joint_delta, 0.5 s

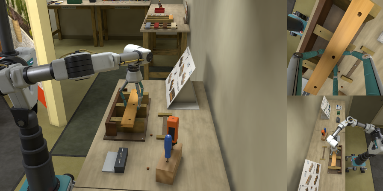R joints 109 14 -109 73 -71 80 -122, 587 38 111, 0 0 -100, 100 -6 0, 63, tips 0 -47 199, 28 18 199, -28 18 199. Torso joints 331. Base. Camera 699 -1232 815, -5 89 -45, 100 4 -2

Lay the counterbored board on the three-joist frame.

R526493495505522511728485t500522497i498485498m502484498 B500500500
